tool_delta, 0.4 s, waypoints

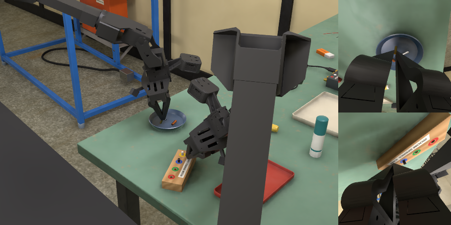R 38 547 736, -56 75 35, -67 -17 -72, 0. L -18 551 900, 20 98 2, -9 0 100, 4. Camera 582, 0 52 86, 100 1 0

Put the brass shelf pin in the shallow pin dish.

R500500500500500500501 L501500502500500500496
